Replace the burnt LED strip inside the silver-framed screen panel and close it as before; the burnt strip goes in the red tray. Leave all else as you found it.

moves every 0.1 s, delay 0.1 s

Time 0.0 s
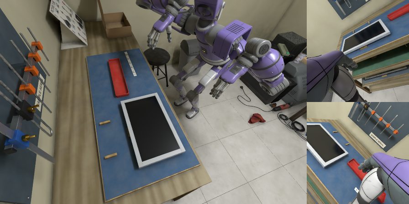C552 R512602426500600500420500440096t515488623i521606624m504606625r487607622e488575500 L585628373500600500580500560096t515512623i521394624m504394625r487393622e660629385

hold
B500501500
B501503499
B503506498
B504509496
B505513495
B507516494
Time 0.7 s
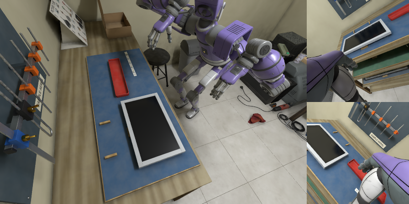C552 R512602424500600500420500440096t515488623i521606624m504606625r487607622e489575498 L585628371500600500580500560096t515512623i521394624m504394625r487393622e660629382

B508518493
B509521492
B510524491
B511526490
B512528489
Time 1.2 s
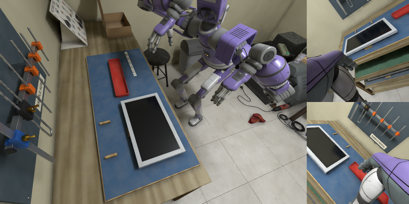C552 R513602417500600500418500442096t515488623i521606624m504606625r487607622e491575491 L584628361500600500582500558096t515512623i521394624m504394625r487393622e659629370

B513530488
B515533487
B515535487
B516536486
B516537486
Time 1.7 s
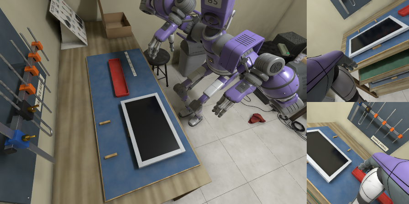C552 R513602403500600500416500446096t515488623i521606624m504606625r487607622e495575478 L582628344500600500584500554096t515512623i521394624m504394625r487393622e658629350

B517539485
B517540485
B518541484
B518540484
B518541484
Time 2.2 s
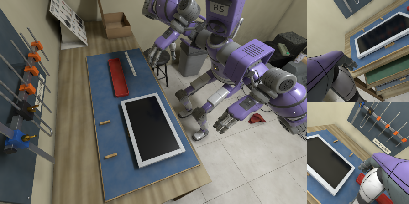C552 R513602387500600500413500451096t515488623i521606624m504606625r487607622e499575463 L578628325500600500587500549096t515512623i521394624m504394625r487393622e654629327

B518540485
B518540485
B518540484
B517539484
B516538485
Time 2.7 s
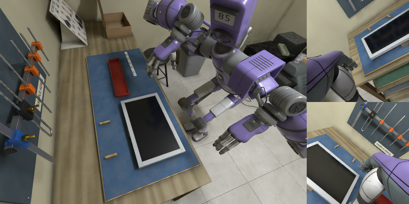C552 R511602370500600500410500456096t515488623i521606624m504606625r487607622e502575447 L573628304500600500590500544096t515512623i521394624m504394625r487393622e649629301

B516537486
B516536486
B515534487
B514532488
B513530488
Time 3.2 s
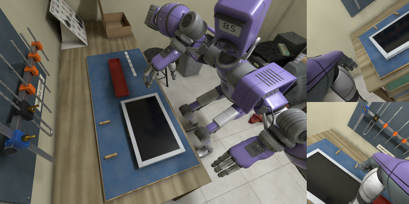C552 R509602354500600500408500461096t515488623i521606624m504606625r487607622e504575432 L568628285500600500592500539096t515512623i521394624m504394625r487393622e643629279

B512528489
B511526490
B510523491
B509521492
B507518493
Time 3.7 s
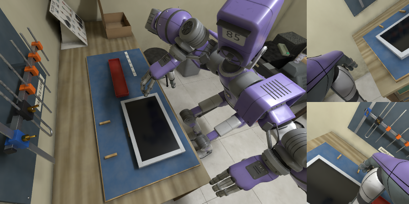C552 R507602343500600500407500464096t515488623i521606624m504606625r487607622e505575421 L563628272500600500593500536096t515512623i521394624m504394625r487393622e638629263

B506514495
B505511496
B504509497
B502506498
hold
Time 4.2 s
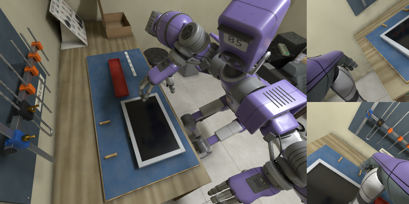C552 R506602338500600500406500466096t515488623i521606624m504606625r487607622e505575415 L560628265500600500594500534096t515512623i521394624m504394625r487393622e636629254

hold
hold
hold
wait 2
L499500501501500500500
L496501503503499500500
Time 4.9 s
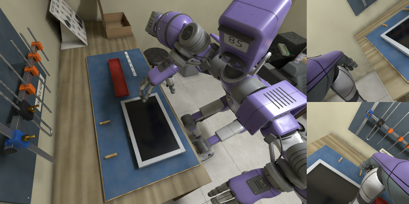C552 R506602337500600500406500466096t515488623i521606624m504606625r487607622e505575414 L560628265500600500594500534096t515512623i521394624m504394625r487393622e636629254

L493503505506498501500e494503499
L491504508509498501500e490506499
L488504510511497500500e487506498
L485504513513496500500e485504497
L483504515514496500500e484504497
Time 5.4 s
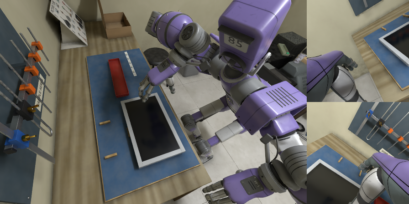C552 R506602337500600500406500466096t515488623i521606624m504606625r487607622e505575414 L556629268499599512593497537096t515512623i521394624m504394625r487393622e632631253

L482504517515496499500e482504497
L481502519516495498500e480502497
L480502520516494497500e478501497
L479502521516494496500e478500496
L479502521515494495500e476498497
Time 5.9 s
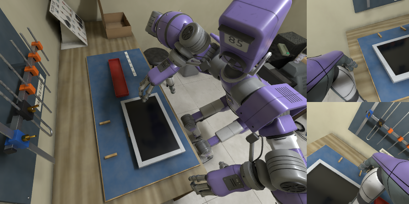C552 R506602337500600500406500466096t515488623i521606624m504606625r487607622e505574414 L547630278499592538589484542096t515512623i521394624m504394625r487393622e623631251

L481501521514494494500e478497497
L482500520513494494500e479495498
L484501518511494493500e481494498
L485501517509493493500e484492497
L488501514507493493500e485491498
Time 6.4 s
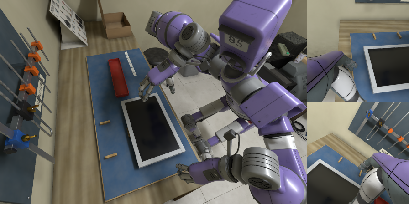C552 R506602337500600500406500466096t515488623i521606624m504606625r487607622e505574414 L537630289503580560582464545096t515512623i521394624m504394625r487393622e611629249

L490500511506494494500e488492498
L492500509505495495500e491492499
L494501507504496496500e494494499
L496500505502497497500e495495499
L497500503e497497499
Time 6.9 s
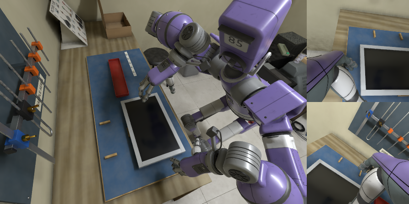C552 R506602337500600500406500466096t515488623i521606624m504606625r487607622e505575414 L531631295504573568572450548096t515512623i521394624m504394625r487393622e605625248

hold
hold
hold
R498503503500503499500t500505501i500495501m500495500r500495500 L499500500500498499500t500495501i500505501m500505500r500505500
R496506506499506498500t500510501i500490501m500489500r500490500 L498500499499495498500t500490501i500510501m500511500r500511500
R493511511498512496500t500511501i500487501m500488500r500488500 L495500499498492496500t500489501i500512501m500512500r500512500
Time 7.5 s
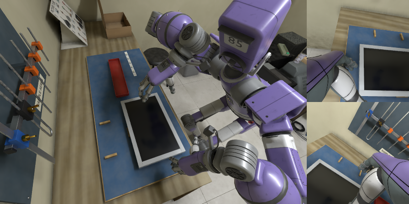C552 R506603337500600500405500467096t515489623i521604625m504605625r487605622e505575415 L531630296504572569570449550096t515511623i521396625m504395625r487395622e604624248

R491515516497518495500t500513500i500488500m500488500r500488500 L493501499497489495500t500487500i500512500m500512500r500512500
R489519521496522494500t500512500i500489500m500488500r500488500 L492500499497485494500t500488500i500511500m500512500r500512500
R488521523495524493500t500512500i500489500m500488500r500488500 L492500500497484493500t500488500i500511500m500512500r500512500e482494502
R487522524495526493500t500512500i500489500m500488500r500488500 L491501500496483493500t500488500i500511500m500512500r500512500e482489502
R487523523496526493500t500506500i500498500m500499500r500495500e500506518 L490502499496483493500t500494500i500502500m500501500r500505500e483486502
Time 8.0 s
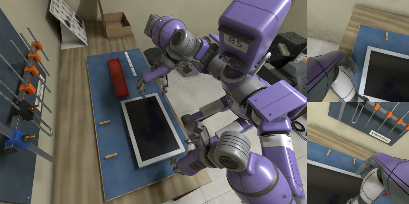C552 R501611346509599492400509499060t515509624i521584626m504585625r488585622e503580420 L527631295496575566553445565060t515491624i521416626m504415625r488415622e596623248

R487522523496526492500t501521497i500490499m500495499r500496500e503501520 L490502499496483493500t501479497i500510499m500505499r500504500e483486502
R487521523496525492500t500501500i500497500m500497500e502505519 L491503499496484493500t500499500i500503500m500503500e483487503
R487522523496525493500t500507499i500493499m500495499r500498500e500512518 L491504499496484493500t500493499i500507499m500505499e483487504
R487523523496525493500t499493501i500502500m500499500e500515518 L490505500496484493500t499507501i500498500m500501500e482488505
R488523524496525493500 L490507499496483493500e483488505
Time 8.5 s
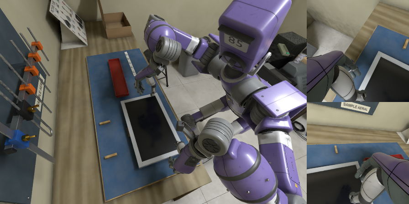C552 R495621356516597480410522538038t515522624i521574625m504577625r488578622e503584430 L522632294489580559526445579038t515478624i521425625m504423625r488422622e588616249

R488522524495525493500 L490508499496483493500e484488505
R488522523496525493500e503512519 L491509499496484493500e484488506
R488523523496525492500e505506519 L490511500496484493500e483489507
R489524521496524493500e506506518 L490514501496484493500e484490507
R490526520496523494500 L491517501496485494500e487492506
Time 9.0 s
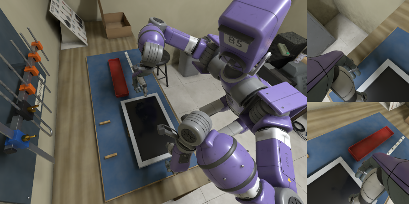C552 R488634369516592464444538573043t514518624i521576625m504576625r488577622e504590440 L516637293483586548491450586043t515482624i521424625m504424625r488423622e579610252

R493527514497517495500 L493520502497489495500e490495505
R496526506498510497500 L495522503499493497500e496497502
R499520501499505499500 L497518502e498497501
R500512499 L499512502500499500500e500498500
L500505501e500499500
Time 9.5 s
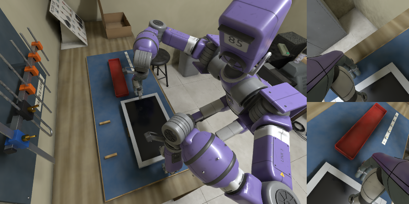C552 R484647374512589456468546583043t514518624i521576625m504577625r488577622e505596446 L513647294482589542472454584043t515482624i521424625m504424625r488423622e574607254

R500501500 L500501500
hold
R500500500
hold
R503500500 L503500500 B502499500
R506500500 L506500500 B505498500
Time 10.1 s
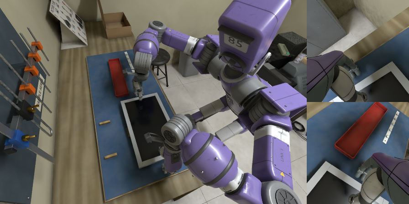C552 R484648374512589456468545583043t514518624i521576625m504577625r488577622e505597446 L513648294481589542472454584043t515482624i521424625m504424625r488423622e574607254

R509500500 L509500500 B509497500
R510501499 L510500500 B511496500
R511500499 L511500500 B511496500
R509500500 L509500500 B509497500
R506499500 L506500499 B506498500
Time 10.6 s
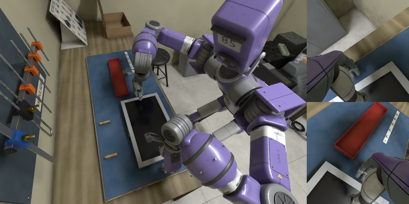C552 R484649374512589456468545583043t514518624i521576625m504577625r488577622e501597446 L512648294481589542472455584043t515482624i521424625m504424625r488423622e573607252

L503500499
hold
hold
hold
hold
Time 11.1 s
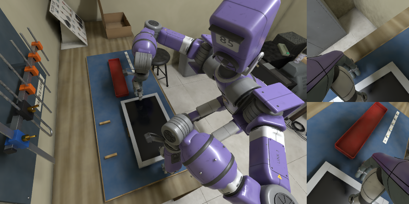C552 R484648374512589456468545583043t514518624i521576625m504577625r488577622e499597447 L513648294481589542472454584043t515482624i521424625m504424625r488423622e573607252

hold
R500502500 L500502501
R500503500 L499503501e500496500
R500505499 L499505502e500494500
R500505499 L499504501e499495501
R500505499 L499505501e500499500
R500505499 L498505502
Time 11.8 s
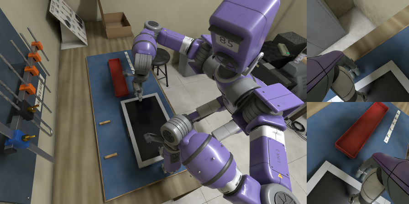C552 R484650374512589456468545583043t514518624i521576625m504577625r488577622e499598446 L512650295482589542472455584043t515482624i521424625m504424625r488423622e573606252

R500505499 L499505502
R499506499 L499505502
R499505500 L499505502
R500505500 L499505502
R500505500 L499505501
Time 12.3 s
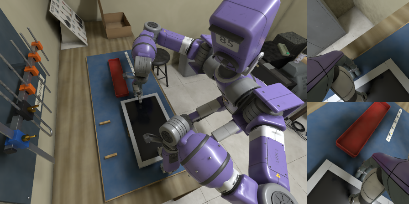C552 R484653373512589456468545583043t514518624i521576625m504577625r488577622e499599446 L512653296481589542472454584043t515482624i521424625m504424625r488423622e572607252

R500506499 L499506501
R500500500t501500500 L500500500
Rt501500500m500500501 Lt501500500
hold
hold
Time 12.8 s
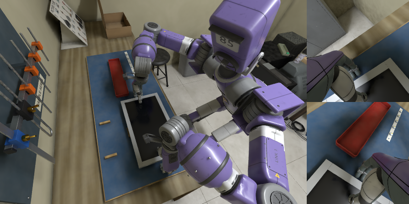C552 R484653373512589456468546583044t515517624i521576625m504576625r488577622e499599446 L511653296481589542472454584044t515483624i521424625m504424625r488423622e572607252

hold
hold
R500499497501500497500 L498500503501500498500
R500498494501500495500m500501500 L496499506502500496500e492494504
R501499492 L496499507e491491505
R502500493 L497499507500500499500e493492504
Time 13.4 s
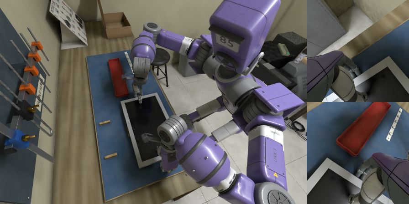C552 R484653372515589457470546584044t515517624i521576625m504576626r488577622e498599444 L511653297484589543471454584044t515483624i521424625m504424625r488423622e570606253

R502500494501500500500 L498500506498500499500e494495503
R501500495503500501500 L498500504497500499500
R501500495506500502500m500499500 L499500504494500498500r500501500e489492507
R501500495509500503500r500498500e495488482 L499500504491500498500i500501500r500502500e486485510
R501500495510500503500r500497499e496486478 L499500504490500497500e484485511
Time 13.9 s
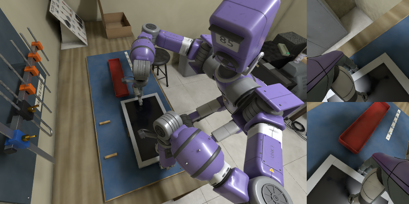C552 R485653370514591461470542586045t515517624i521578625m504578626r487579622e496598440 L510653299486591539469458586045t515483624i521422625m504423625r487421622e566603255

R501500496509500503500i500496500m500497499r500495499e496487481 L499501504491500497500i500503500m500502500r500504499e486487511
R501501497508500502500i500498500r500498500e498490483 L499502503492500497500e487490510
R501502498507500502500e498490484 L499502503494500497500
Rm500501500r501500500 L499503502496500498500r500499500e493494506
Rr500500499 Lt500501501
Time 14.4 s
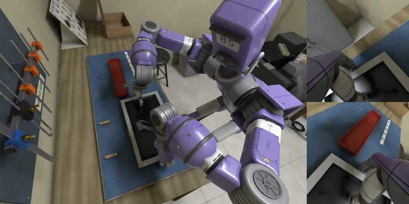C552 R485652369509596474468528590044t515517624i521577625m504576625r487577622e495592431 L510652300490596526468472590044t515482624i521423625m504424625r487423621e560596260

Rr500500499 Li500502500
Rr499500500 Lr500501500
Rt500500501r500500501
Ri500498500 Lt500502500
R500502500499500499500 L500503500501500500500
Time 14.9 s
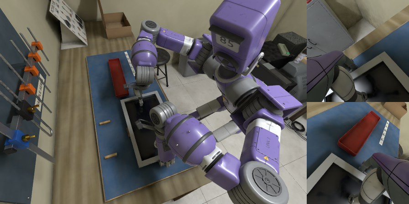C552 R485652369509596474468527591045t515517624i521577625m504577625r487577621e495591431 L510652300490596525468473591043t515482625i521423626m504424625r487423621e559595260

R500500501496500498500 L500501499504500501500e507496496
R499496502491500497500 L501496497509501502500t500502500e515494491
R499489504488500496500 L502489496513501504500e522495487
R499484504487500496500t500500499m500499500 L502484497514500504500t501500500
R499480501488500496500 L500480499512500504500t500499500
